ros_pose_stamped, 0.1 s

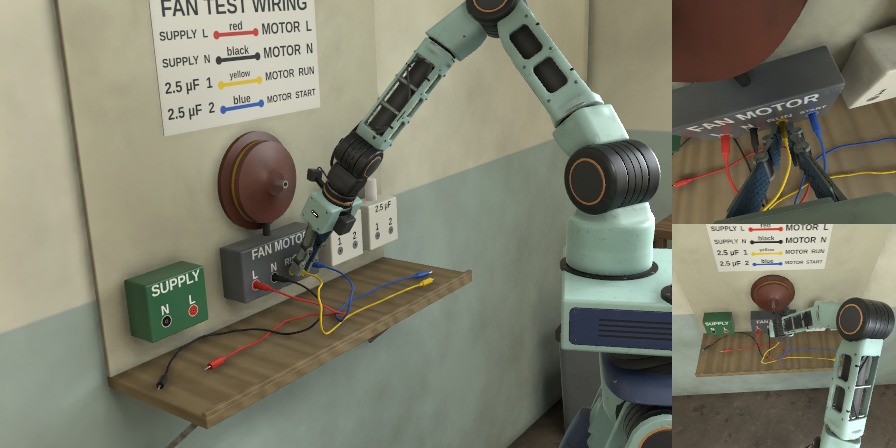R 602 -145 107, 52 -22 -83, -40 -92 0, 11. Camera 96 1274 588, 28 -92 -26, -96 -28 -5
pose: {position: {x: 0.6018, y: -0.1454, z: 0.1067}, orientation: {x: 0.936, y: -0.194, z: 0.288, w: 0.058}}
gripper: {position: 0.0114}

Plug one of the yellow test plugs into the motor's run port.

pose: {position: {x: 0.6008, y: -0.1450, z: 0.1076}, orientation: {x: 0.936, y: -0.193, z: 0.289, w: 0.059}}
gripper: {position: 0.0266}
